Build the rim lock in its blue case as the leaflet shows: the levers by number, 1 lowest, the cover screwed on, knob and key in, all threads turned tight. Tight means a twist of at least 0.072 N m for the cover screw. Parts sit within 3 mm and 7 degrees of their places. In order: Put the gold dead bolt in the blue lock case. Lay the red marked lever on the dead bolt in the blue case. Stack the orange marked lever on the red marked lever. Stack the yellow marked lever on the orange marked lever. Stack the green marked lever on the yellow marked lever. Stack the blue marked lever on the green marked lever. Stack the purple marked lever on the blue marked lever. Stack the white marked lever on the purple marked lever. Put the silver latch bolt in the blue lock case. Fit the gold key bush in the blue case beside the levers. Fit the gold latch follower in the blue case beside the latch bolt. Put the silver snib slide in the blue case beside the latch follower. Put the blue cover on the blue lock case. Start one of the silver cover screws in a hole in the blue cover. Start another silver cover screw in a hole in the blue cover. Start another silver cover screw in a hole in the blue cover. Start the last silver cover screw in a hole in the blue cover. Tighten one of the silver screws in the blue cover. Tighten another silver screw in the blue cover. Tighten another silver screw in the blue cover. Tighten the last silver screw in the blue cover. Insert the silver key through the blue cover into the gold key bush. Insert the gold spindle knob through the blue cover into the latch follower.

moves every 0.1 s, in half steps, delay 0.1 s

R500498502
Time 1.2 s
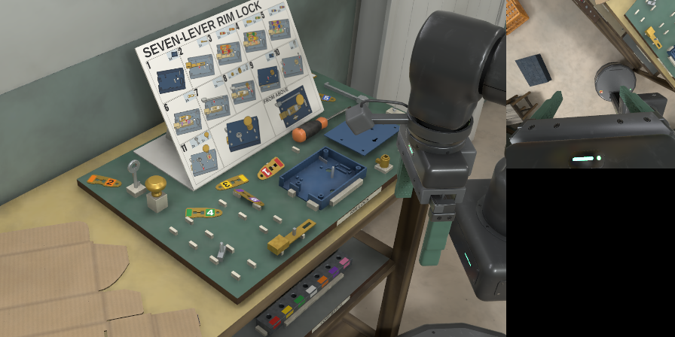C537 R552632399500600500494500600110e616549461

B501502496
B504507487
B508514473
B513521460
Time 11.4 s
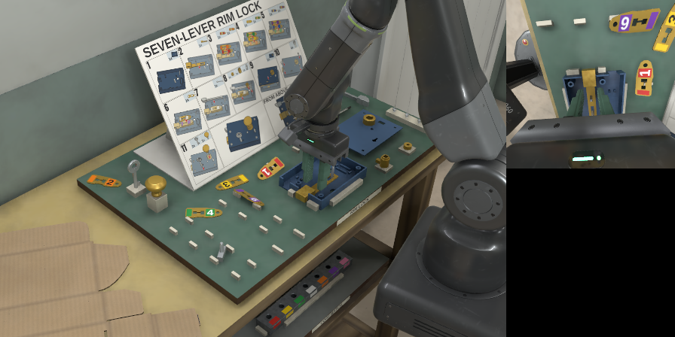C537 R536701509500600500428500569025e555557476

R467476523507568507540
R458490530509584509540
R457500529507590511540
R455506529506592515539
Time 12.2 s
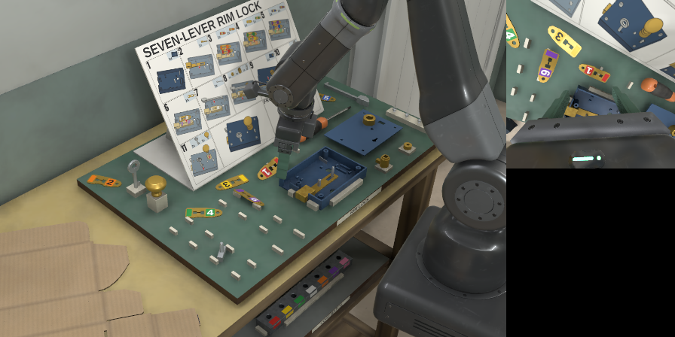C537 R519699521492599514538490592081e549560478

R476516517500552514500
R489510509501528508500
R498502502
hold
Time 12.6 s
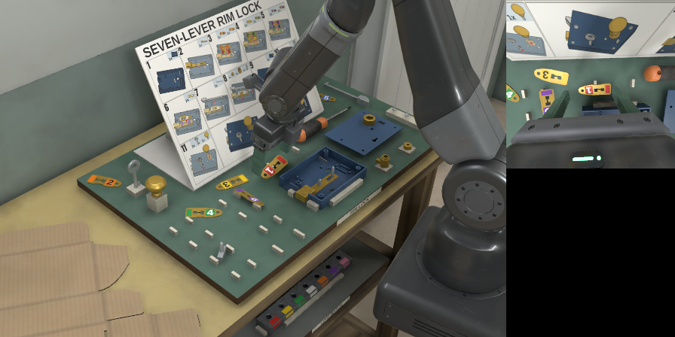C537 R514701524489598518566493575081e546562480

hold
R506502505494500485500
R509506507489502471500
R507516507489502471500
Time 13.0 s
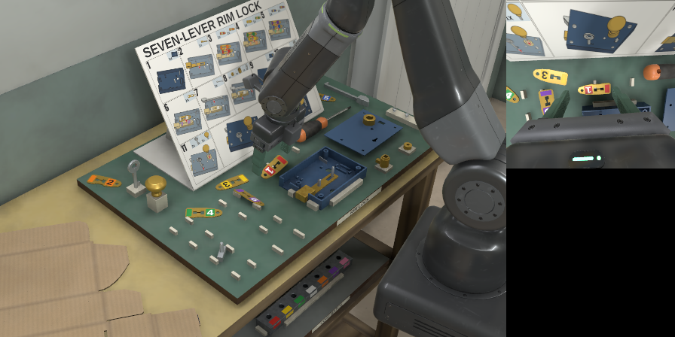C537 R515702525497599515566491575081e544564481

R506522505494500479500
R506522503497500490500
R504518500498500498460
R502508500500500500460
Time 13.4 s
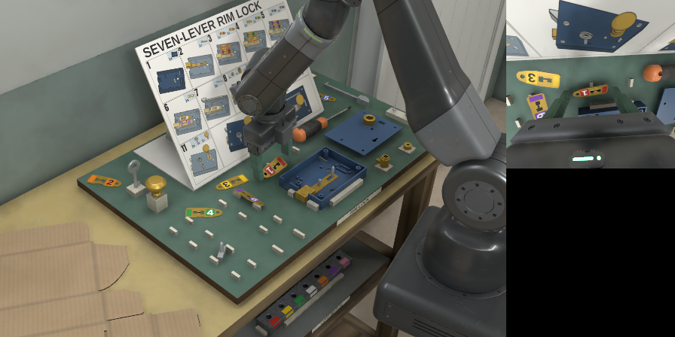C537 R516706526509599511565486575081e539569484

R502502500500500500460
hold
hold
R504498502502500500490
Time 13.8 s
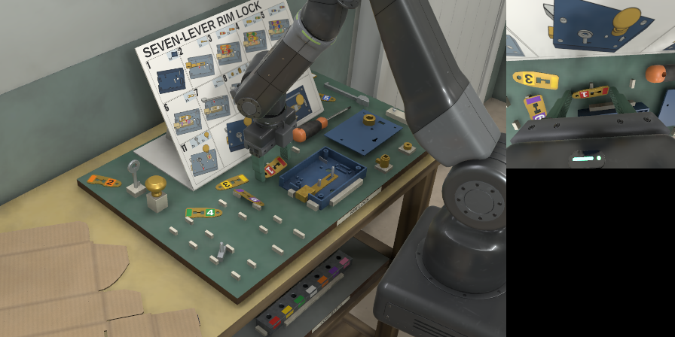C537 R515707525508599510564487575056e538569484

R513500511502500498460
R506500505502500498460
R500498498502500500460
R500498498500500500460
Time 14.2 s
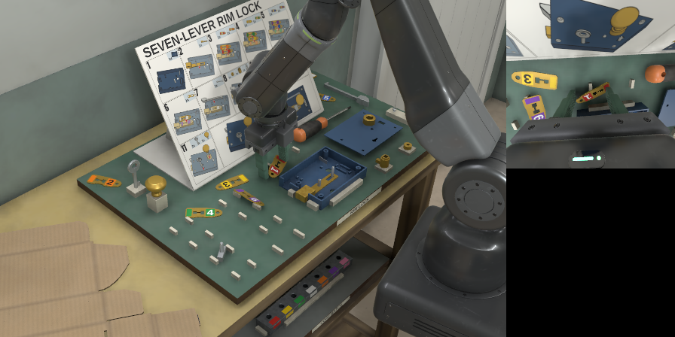C537 R516707526509599511565486575035e538569485

R500498498500500500465
hold
R502504498
hold
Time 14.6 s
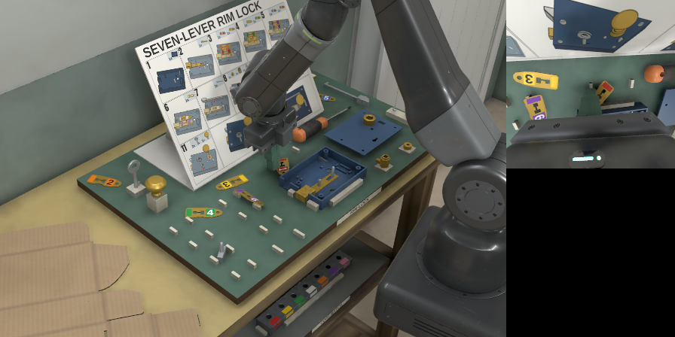C537 R516707526509599511565486575000e539569484

R502502498
R502492498
R503476494500502500500
R506456483500516504500
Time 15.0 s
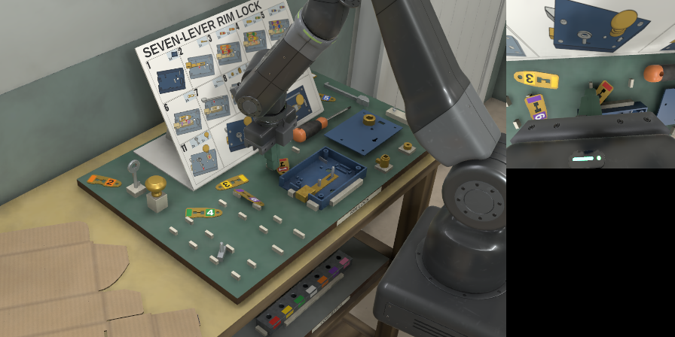C537 R516703526509599511566486574000e540567483

R510446465499536506500
R519458436499562510500
R524476414498586514500
R527492404498596514500
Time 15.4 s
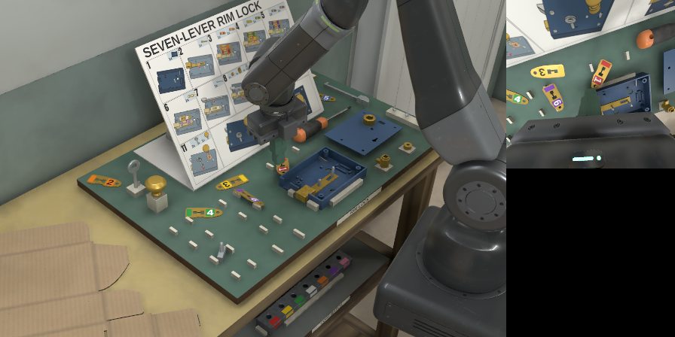C537 R519696513506600507591492540000e549559474

R527504402497598512500
R529518405495596510500
R526532414493588509500
R517542439495562506500
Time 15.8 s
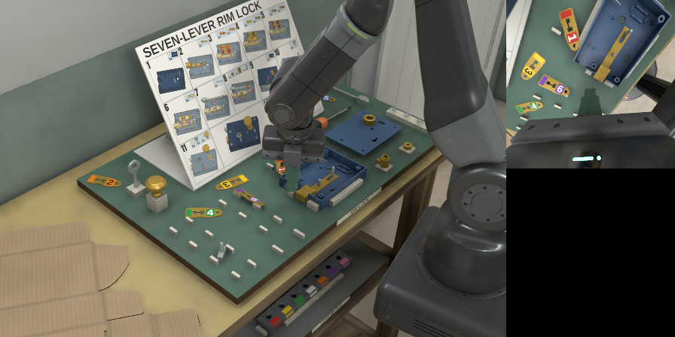C537 R525701492501600502594500465000e551557466

R509544469496534504500
R503536488
R502522496
R502510498500500500500
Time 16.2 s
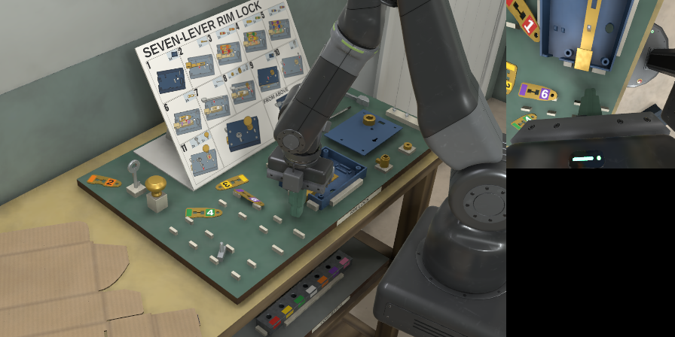C537 R526708489500600500590500457000e543561466

hold
hold
hold
R500484500
R500468504500498500535
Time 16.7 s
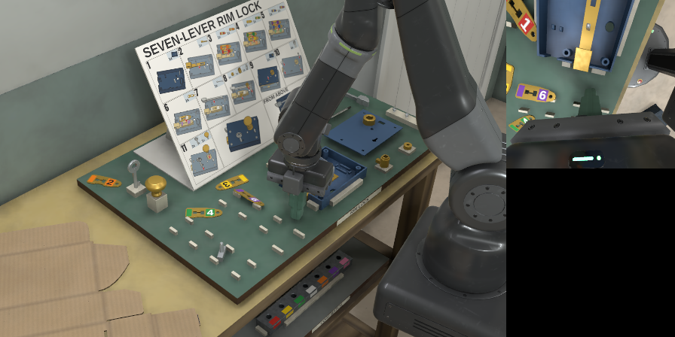C537 R525707489500600500590500457000e544560466

R499464530500492498500
R495472560500482496500
R491482585501474494500
R487492597501470494500
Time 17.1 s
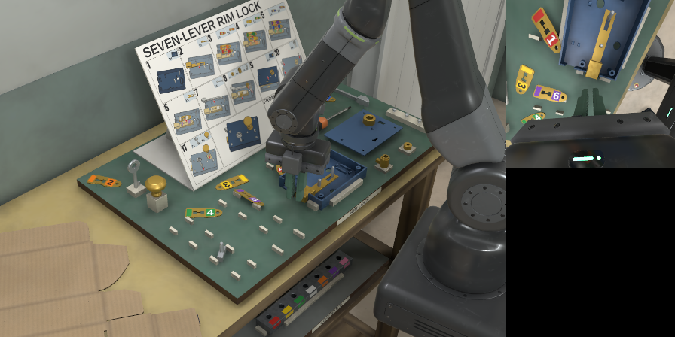C537 R524700503503600500596497471035e550558471

R487496603501468492500
R489498603503468492500
R489500599503470494500
R490504589501472494500
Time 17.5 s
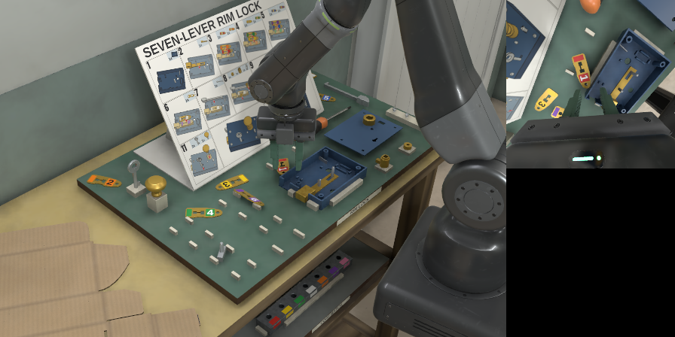C537 R521700525507600502600493493035e547563483

R493510566501480494500
R495512542500488496500
R500506518
R502502504502498500500
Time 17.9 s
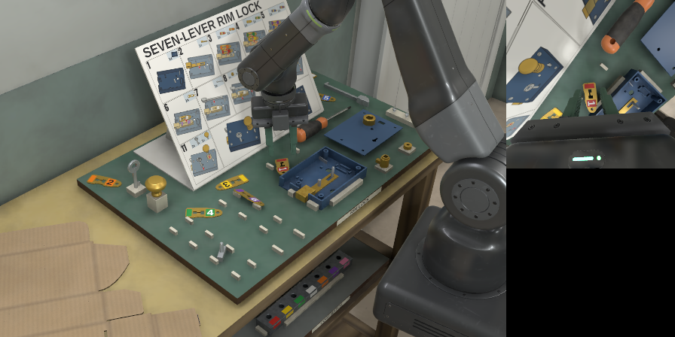C537 R520702533510600502600490501035e544567489

hold
hold
R500512498
R500526498
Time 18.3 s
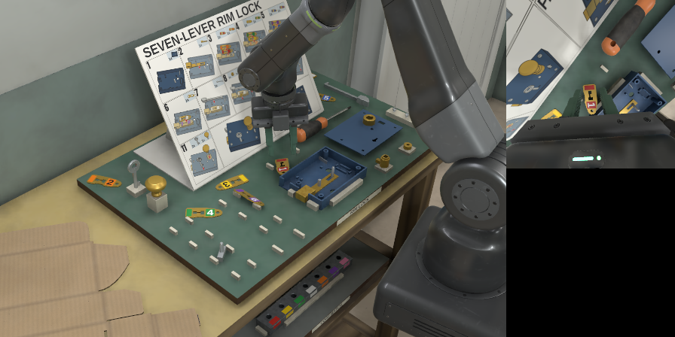C537 R520704533510599503600490502035e543568490

R500528500
R502520498500500500465
R502510498
hold
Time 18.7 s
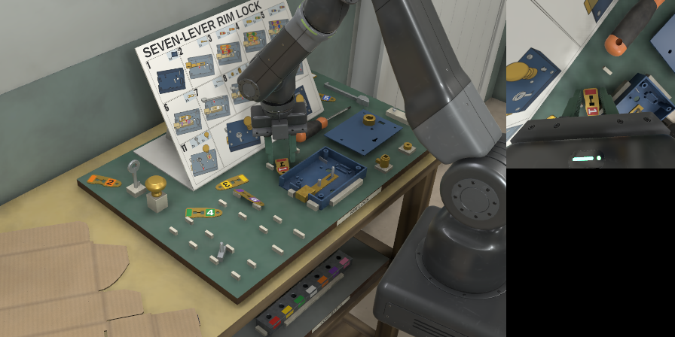C537 R520708533510599503600490502028e541570492

hold
hold
hold
R502496500
R502486500
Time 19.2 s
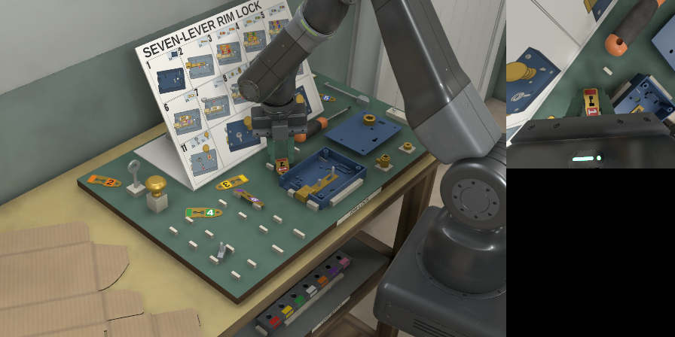C537 R520708533510599503600490502027e541570492

R502474498498496502500
R505460490496480502500
R512450485494460501500
R517456478489438505500
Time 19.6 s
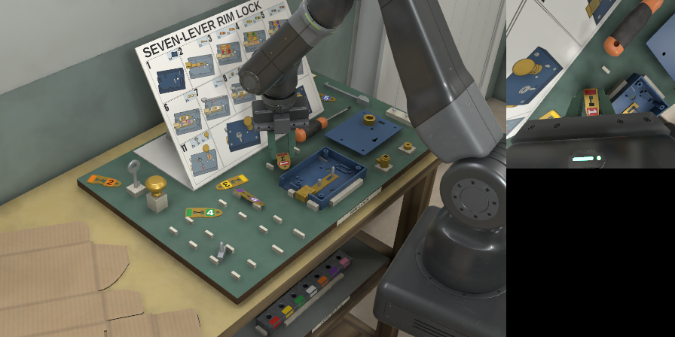C537 R521702532509600502599491512027e546565488

R521470472487422507500
R524482468487414507500
R522488468487412509500
R524494468489410511500
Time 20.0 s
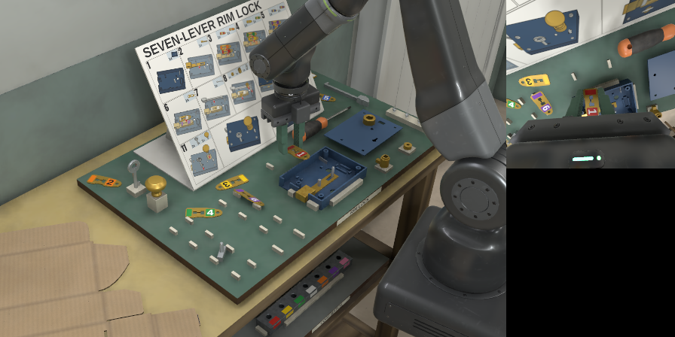C537 R525696526504600497575499566027e553561484

R523496470491410511500
R524498468492412513500
R522498468492412515500
R524500468492412515500
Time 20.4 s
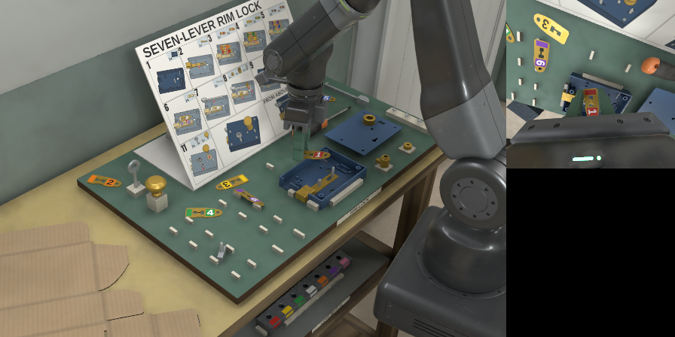C537 R530695520499600491518509598027e557558483

R523502470494412515500
R524506468496412518500
R521510470498416520500
R517516476498432516500
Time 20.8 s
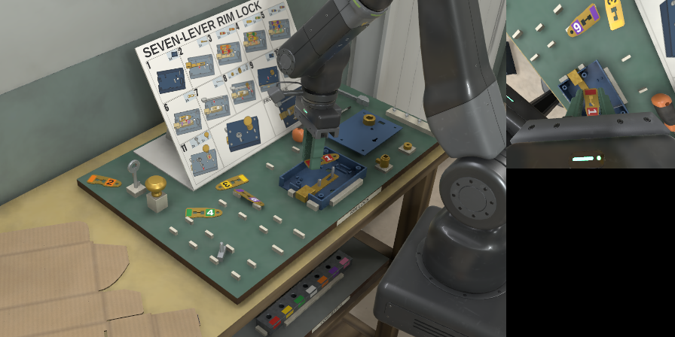C537 R535696513494599485453511588027e560557482

R512518483499454510500
R507512491499476506500
R502504496
hold
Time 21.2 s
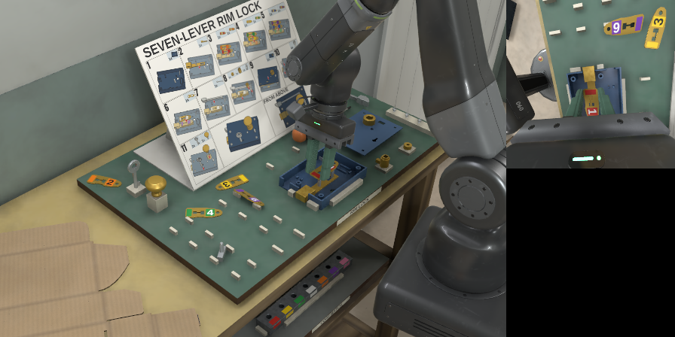C537 R537700510492598482429507570027e559558484

hold
R502504500500498500500
R502510500500496500500
R500514500
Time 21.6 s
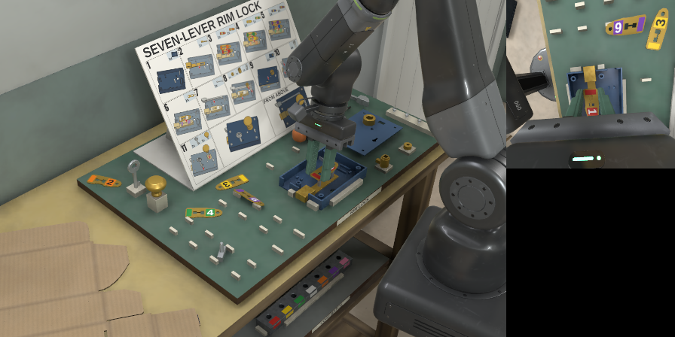C537 R537701511492598482428507569027e558559485

R500514498
R502516498
R502518498
R500520498
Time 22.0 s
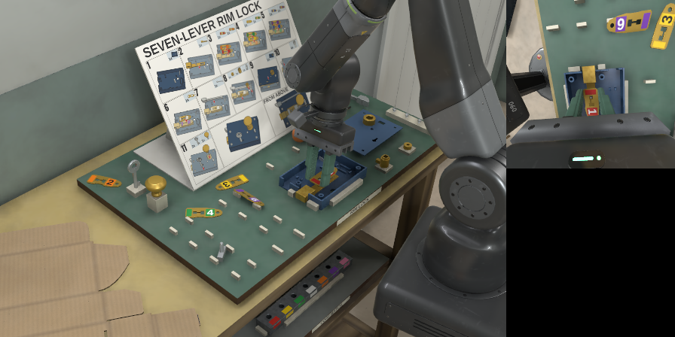C537 R537705510492598482428507569027e555561488

R500518500
R500510500
hold
R502500498
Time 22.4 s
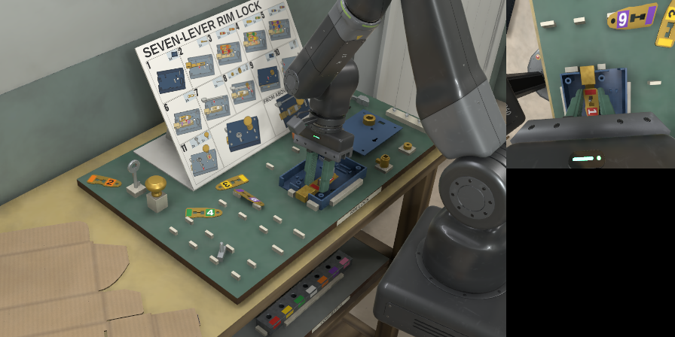C537 R537707511492598482428507569027e553563490

hold
R502500498500500500510
R500498498500500500507
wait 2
R502498500
